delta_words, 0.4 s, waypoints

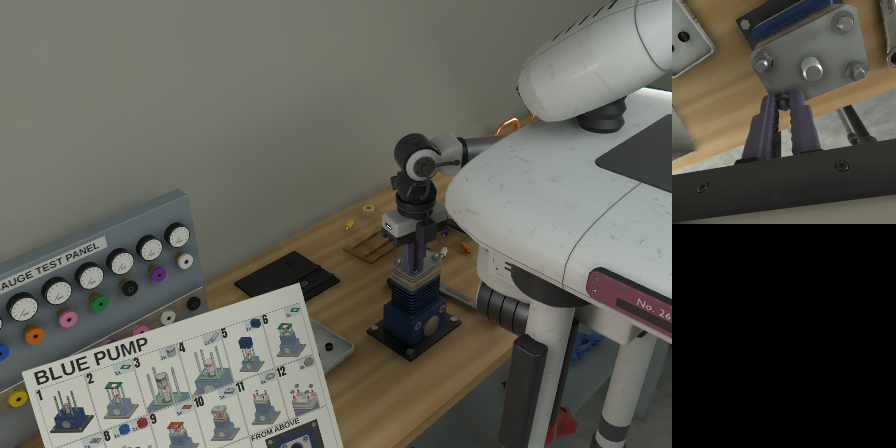R 117 746 1006, 0 100 0, 86 0 51, 12. Base. Camera 1751, -2 54 84, 100 3 0

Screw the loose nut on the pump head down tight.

R right 1 near 1 cw 56 close 3 B500500500
